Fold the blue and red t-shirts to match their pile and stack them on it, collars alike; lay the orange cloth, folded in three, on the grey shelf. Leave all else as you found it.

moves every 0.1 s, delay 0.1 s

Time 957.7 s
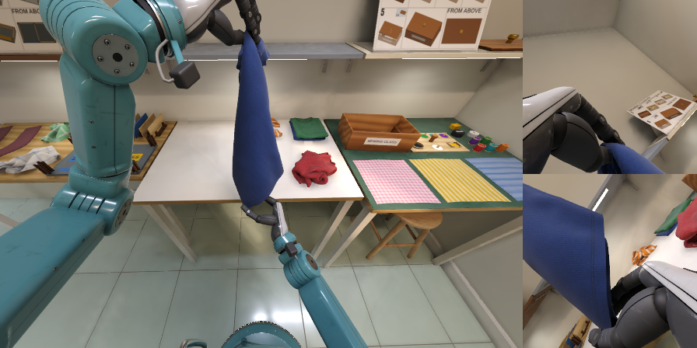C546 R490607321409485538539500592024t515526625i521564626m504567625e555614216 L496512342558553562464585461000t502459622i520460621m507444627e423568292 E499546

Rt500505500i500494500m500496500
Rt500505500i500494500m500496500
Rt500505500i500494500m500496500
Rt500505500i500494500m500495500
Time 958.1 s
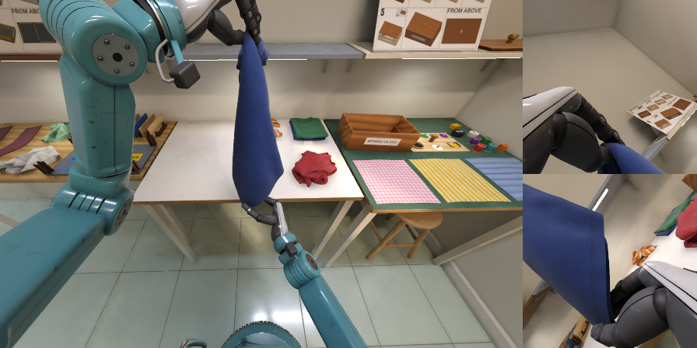C546 R490607321409485538539500592013t516532625i521557626m504562625e555614216 L496512342558553562464585461000t502459622i520460621m507444627e423568292 E499546

Rt500505500i500494500m500495500
Rt500505500i500493499m500495500
Rt499505500i500493498m500495500
Rt499505499m500495500
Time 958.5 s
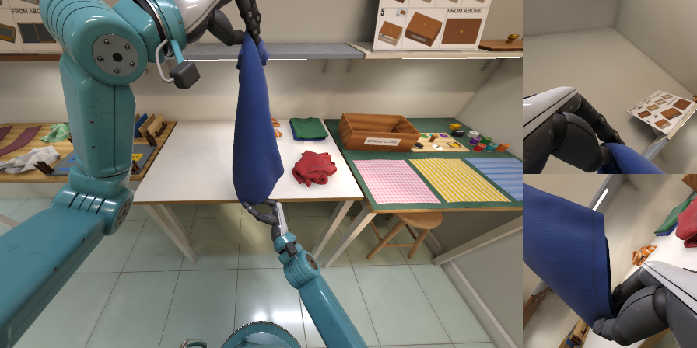C546 R490607321409485538539500592002t515536625i521551626m504556625e555614216 L496512342558553562464585461000t502459622i520460621m507444627e423568292 E499546

Rt500507500m500495500
Rm500495500
Rt500502499i499499500m500495500
Rm500495500
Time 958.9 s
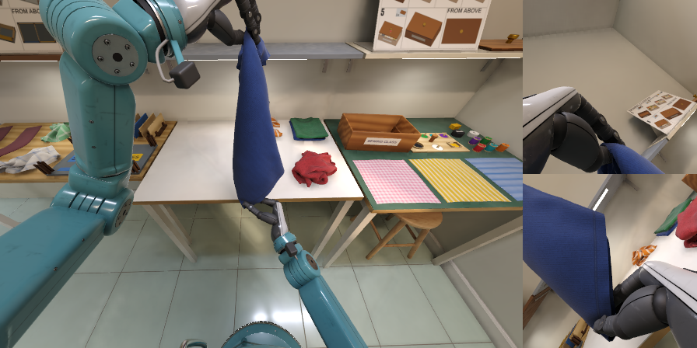C546 R490607321409485538539500592000t515538626i522552626m504551626e555614216 L496512342558553562464585461000t502459622i520460621m507444627e423568292 E499546

Rt502516495i499491497m500496498
Rt503528490i498484493m500494496
Rt505537483i498479489m501491493
Rt504536483i496479489
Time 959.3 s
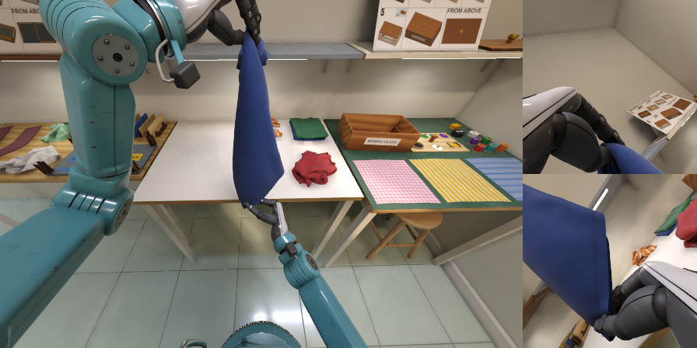C546 R490607321409485538539500592000t515541625i525549625m504551626e555614216 L496512342558553562464585461000t502459622i520460621m507444627e423568292 E499546

Ri493481490
Ri496479490m498488494
hold
hold
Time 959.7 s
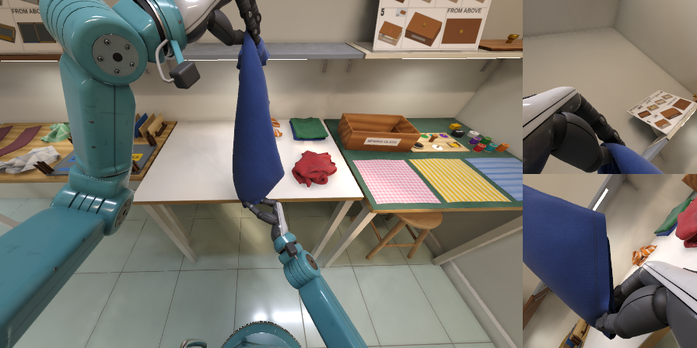C546 R490607321409485538539500592000t513541625i522549625m504552626e555614216 L496512342558553562464585461000t502459622i520460621m507444627e423568292 E499546

Ri497479489
hold
hold
hold
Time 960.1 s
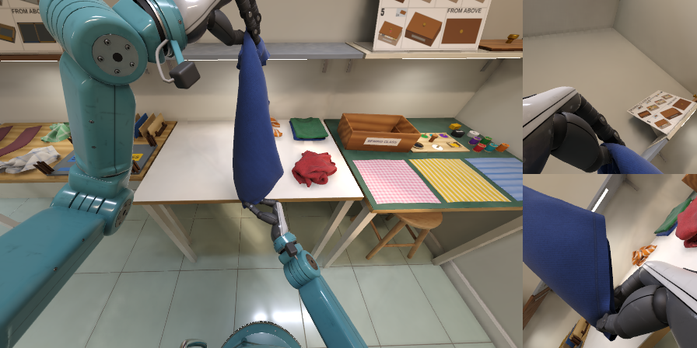C546 R490607321409485538539500592000t513541625i521550625m502551626e555614216 L496512342558553562464585461000t502459622i520461621m507444627e423568292 E499546

hold
hold
hold
hold
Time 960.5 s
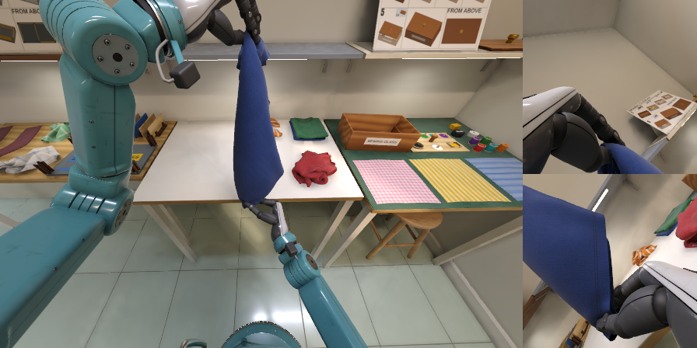C546 R490607321409485538539500592000t513541625i521550625m502551626e555614216 L496512342558553562464585461000t502459622i520461621m507444627e423568292 E499546

hold
hold
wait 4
Re496500498
R502498501503498498500 L496500499499499498500
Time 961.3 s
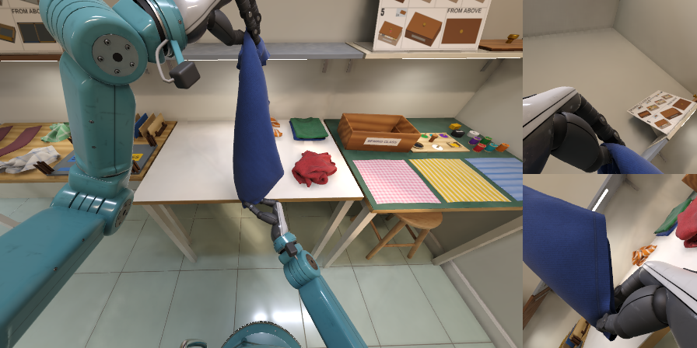C546 R490607321409485538539500592000t513541625i521550625m502551626e554614216 L496512342558553562464585461000t502459622i520461621m507444627e423568292 E499546

R505495502506497495500 L491501499498498496500
R508492503509496493500 L486502498497497493500
R509490503511495491500 L483502498497497491500t516472488
R509489504512495490500 L481503498497497491500
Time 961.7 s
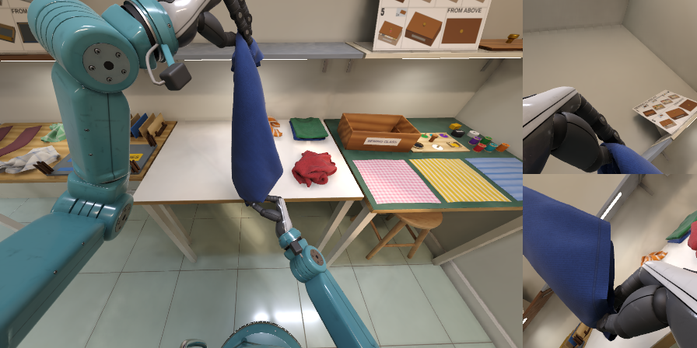C546 R493604322406490532533485593000t513542625i521550625m502551626e561615220 L491512341560550562474586457000t502459622i520461621m507444627e421573289 E499546

R509488504513495490500e516499514 L481504498496496491500
R510487504513495490500e516499514 L481505497496496491500
R510487504512495490500 L480505497497496491500
R510487504512496489500 L480506498497497492500
